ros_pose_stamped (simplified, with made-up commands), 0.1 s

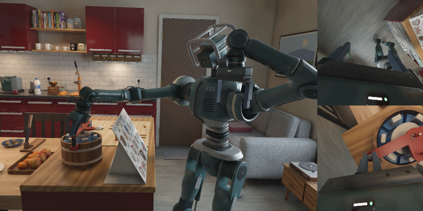R 698 -267 203, 27 -31 -91, -75 -67 1, 14. L 322 339 424, 0 0 -100, 0 -100 0, 110. Base. Camera 987 838 564, -57 -80 -20, -82 58 3
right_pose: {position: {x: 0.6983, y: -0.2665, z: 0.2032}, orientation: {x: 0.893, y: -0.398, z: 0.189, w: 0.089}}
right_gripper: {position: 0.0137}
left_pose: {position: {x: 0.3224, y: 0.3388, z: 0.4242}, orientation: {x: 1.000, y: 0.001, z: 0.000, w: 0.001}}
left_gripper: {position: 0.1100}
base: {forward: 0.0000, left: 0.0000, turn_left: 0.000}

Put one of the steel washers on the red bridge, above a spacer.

right_pose: {position: {x: 0.6984, y: -0.2666, z: 0.2030}, orientation: {x: 0.893, y: -0.399, z: 0.189, w: 0.089}}
right_gripper: {position: 0.0005}
left_pose: {position: {x: 0.3224, y: 0.3386, z: 0.4244}, orientation: {x: 1.000, y: 0.001, z: 0.000, w: 0.001}}
base: {forward: -0.0003, left: 0.0000, turn_left: 0.000}
